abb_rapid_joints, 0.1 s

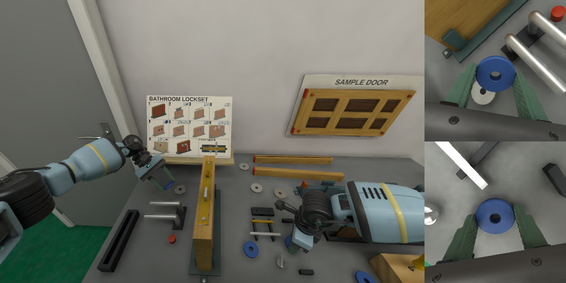R joints 105 52 -124 114 -105 59 6, 386 -271 839, 0 0 -100, 87 -49 0, 48. L joints 89 33 -88 53 -53 81 -137, 554 203 929, -24 -64 -73, -58 70 -42, 48. Torso joints 488. Base. Head 2 35. Camera 140 3 1429, 82 3 -57, 3 -100 0
T_ROB_R: MoveAbsJ [104.6,51.5,-124.4,113.6,-105.4,58.5,5.9], vmax, fine, tool0;
T_ROB_R: g_MoveTo 48.3;
T_ROB_L: MoveAbsJ [89.0,33.5,-87.5,53.1,-53.1,80.9,-137.3], vmax, fine, tool0;
T_ROB_L: g_MoveTo 47.6;
Set_torso [488.0];
Set_base [0.0,0.0,0.0];
Set_head [1.9,34.6];

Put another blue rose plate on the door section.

T_ROB_R: MoveAbsJ [105.3,52.6,-123.9,114.3,-104.3,58.5,4.9], vmax, fine, tool0;
T_ROB_R: g_MoveTo 38.5;
T_ROB_L: MoveAbsJ [86.5,33.9,-84.8,52.9,-47.1,81.2,-132.1], vmax, fine, tool0;
T_ROB_L: g_MoveTo 37.8;
Set_base [0.1,0.1,0.0];
Set_head [2.0,34.5];
